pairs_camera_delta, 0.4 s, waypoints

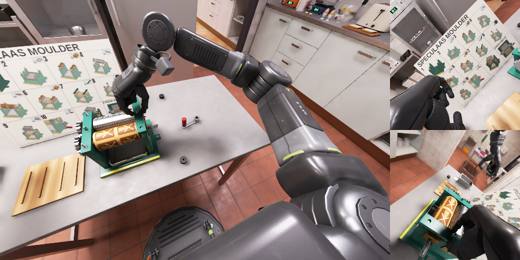R -180 -59 406, -6 61 79, -92 28 -29, 9, tips 15 30 124, 15 64 125, 7 45 62, -10 43 56, -22 41 51. L -539 -8 279, -6 60 80, 22 79 -57, 17, tips 17 -24 106, 17 -69 107, 6 -44 74, -10 -40 66, -21 -40 59. Base. Camera 1265, 6 -60 -80

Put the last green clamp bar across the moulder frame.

R: position x=-1 y=+5 z=+7 rotation rx=-0.4 ry=+0.0 rz=-0.1 grip=-9 thumb thumb_x=+2 thumb_y=+17 thumb_z=-6 index index_x=+3 index_y=-18 index_z=-6 middle middle_x=+0 middle_y=+0 middle_z=+0 ring ring_x=+0 ring_y=+0 ring_z=+0 little little_x=+1 little_y=-1 little_z=+1 | L: position x=+0 y=+0 z=+0 grip=+1 thumb thumb_x=+0 thumb_y=+0 thumb_z=+0 index index_x=+0 index_y=+0 index_z=+0 middle middle_x=+0 middle_y=+0 middle_z=+0 ring ring_x=+0 ring_y=+0 ring_z=+0 little little_x=-1 little_y=+0 little_z=-1 | base forward=+0 left=+0 turn_left=+0.0
